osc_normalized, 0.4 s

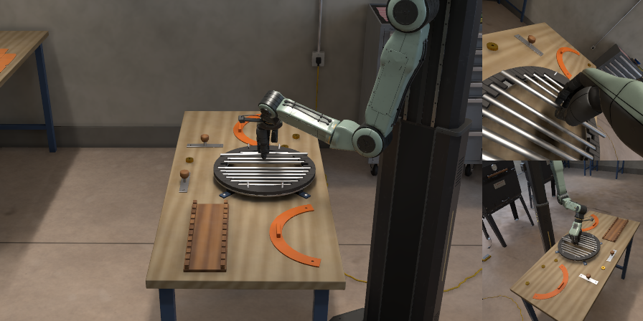R 42 -504 85, 1 0 -100, -80 -60 -1, 6, tips 20 43 148, 31 68 150, 9 69 150, -13 51 67. Base. Camera 1795 726 1140, -71 -54 -45, -60 80 0

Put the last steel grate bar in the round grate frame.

[-0.015, 0.000, -0.096, 0.000, 0.000, 0.000, 1.00, 0.000, 0.000, 0.000, 0.000, 0.000, 0.000, 0.000, 0.000, 0.000, 0.000, 0.000, 0.000, 0.000, 0.000, 0.000]
